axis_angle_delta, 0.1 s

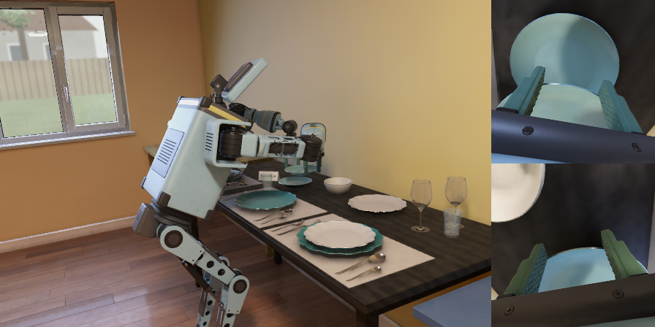R 592 -33 104, 1 6 -100, -100 1 -1, 65. L 595 157 105, 0 -5 -100, 100 -1 0, 65. Base. Camera -521 -1622 566, 42 89 -21, 90 -44 -7

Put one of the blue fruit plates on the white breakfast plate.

right position: 0.2 -4.9 1.1; rotation: 0.97 0.11 0.21 1.6; gripper: 6.4
left position: 0.4 -6.8 1.1; rotation: -0.89 -0.11 -0.45 1.7; gripper: 6.4
base: 0.0 0.0 0.0
